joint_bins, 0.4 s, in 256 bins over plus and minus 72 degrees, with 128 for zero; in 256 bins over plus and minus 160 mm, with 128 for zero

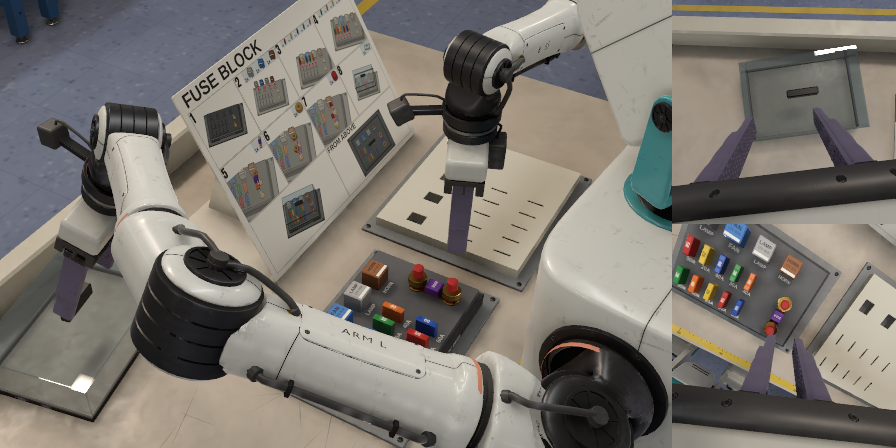R joints 91 34 -78 121 -82 101 58, 351 -105 112, 0 0 -100, 49 -87 0, 25. L joints 116 32 -121 75 -83 69 59, 645 264 136, 36 12 -93, 32 -95 0, 80. Torso joints 299. Base. Camera -100 726 953, 46 -59 -66, -79 -62 0

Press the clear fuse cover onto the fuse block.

128 149 132 121 128 133 101 49 112 113 129 102 125 120 122 160 128 128 128 128
